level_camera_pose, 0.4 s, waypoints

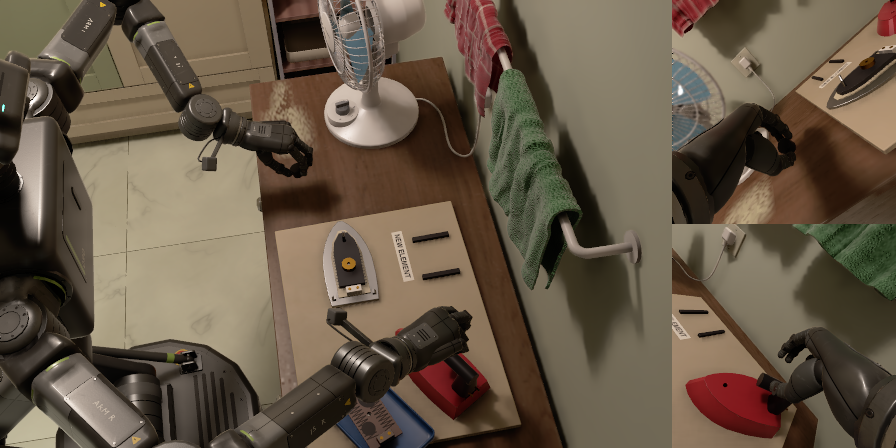R 100 1195 608, 32 91 25, 74 -41 53, 38, tips 15 20 125, 23 73 125, 6 73 125, -10 40 66, -21 39 59. L -163 1271 1037, 37 93 -1, -93 37 4, 20, tips 15 -29 124, 23 -62 126, 6 -65 126, -10 -41 64, -21 -39 58. Camera 1343, -5 82 58, 100 6 0
R525799402532591525574459553038t500500500i500500500m500500500r500500500l500500500 L459818509537593499407537504020t500500500i500500500m500500500r500500500l500500500

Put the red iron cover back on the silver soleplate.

R527800399533590527569457558039i501501499m500499500 L459818509538593499407538504016t500497499i500501500m500503499
